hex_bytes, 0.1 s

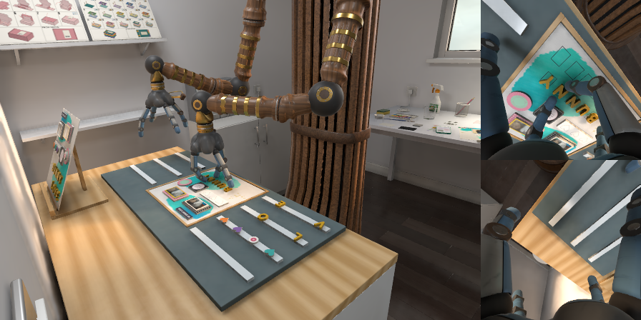R -374 350 1356, 0 100 0, -79 0 -61, 195, tips 0 -110 179, 146 0 158, 0 109 178, -146 0 158. L -143 471 1061, 0 100 0, 79 0 61, 31, tips 0 25 178, 137 0 164, 0 -25 179, -138 0 164. Base. Camera 505, -2 36 93, 100 6 0

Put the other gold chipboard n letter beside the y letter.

8008008008008008000008008008008008008008008008008008008008007FF7F8800800800D468008008008008008008008008007F58007F4800800800
